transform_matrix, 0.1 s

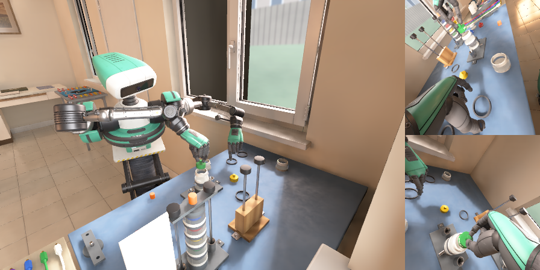R 487 205 165, 1 0 -100, 61 79 1, 0, tips 16 36 124, 16 59 125, 7 44 67, -10 42 59, -21 41 54. L 328 440 49, 0 -1 -100, -82 58 0, 49, tips 15 -3 124, 15 -90 125, 7 -44 74, -10 -40 66, -21 -39 59. Base. Camera 1146 -37 583, -85 33 -41, 38 92 -5
right matrix: -0.794 0.608 0.009 0.487 0.608 0.794 0.000 0.205 -0.008 0.005 -1.000 0.165; gripper: 0.000; thumb: 0.016 0.036 0.124; index: 0.016 0.059 0.125; middle: 0.007 0.044 0.067; ring: -0.010 0.042 0.059; little: -0.021 0.041 0.054
left matrix: -0.576 -0.818 -0.002 0.328 -0.818 0.576 -0.005 0.440 0.006 -0.002 -1.000 0.049; gripper: 0.049; thumb: 0.015 -0.003 0.124; index: 0.015 -0.090 0.125; middle: 0.007 -0.044 0.074; ring: -0.010 -0.040 0.066; little: -0.021 -0.039 0.059
base: 0.000 0.000 0.000

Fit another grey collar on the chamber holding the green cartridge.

right matrix: -0.799 0.601 0.000 0.487 0.601 0.799 0.010 0.205 0.006 0.007 -1.000 0.162; thumb: 0.016 0.039 0.123; index: 0.017 0.055 0.124; middle: 0.007 0.044 0.066; little: -0.021 0.041 0.053
left matrix: -0.576 -0.818 -0.002 0.327 -0.818 0.576 -0.005 0.439 0.006 -0.002 -1.000 0.043
